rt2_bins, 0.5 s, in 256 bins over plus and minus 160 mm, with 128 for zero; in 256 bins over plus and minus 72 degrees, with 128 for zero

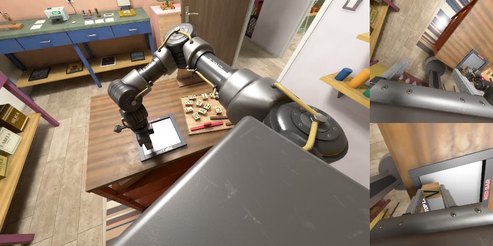R 443 -137 929, 0 0 -100, 93 -36 0, 43. L 584 238 1314, 1 0 -100, 0 -100 0, 110. Base. Head -43 53. Camera 88 -50 1490, 45 -41 -79, -68 -73 -1

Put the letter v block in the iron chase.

0 129 136 127 128 128 130 177 128 128 128 128 128 128 0 128 128 128 128 128
